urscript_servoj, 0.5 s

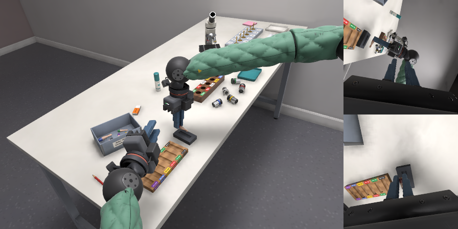R joints 98 18 -110 60 -68 75 -144, 1003 -59 60, -2 13 -99, 4 -99 -13, 10. L joints 58 43 -55 95 121 -23 51, 934 104 185, 49 -87 -2, 21 10 97, 22. Torso joints 547. Camera 497 421 641, 59 -53 -61, -71 -70 -8
servoj([1.7176, 0.3097, -1.9187, 1.0494, -1.1813, 1.3057, -2.5180]) # right
rq_move(232) # right
servoj([1.0173, 0.7450, -0.9515, 1.6543, 2.1181, -0.4085, 0.8937]) # left
rq_move(203) # left
set_torso([0.547])

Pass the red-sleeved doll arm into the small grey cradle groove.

servoj([1.7272, 0.2703, -1.9762, 1.0409, -1.2478, 1.3328, -2.4929]) # right
rq_move(236) # right
servoj([1.0178, 0.7454, -0.9528, 1.6554, 2.1166, -0.4069, 0.8953]) # left
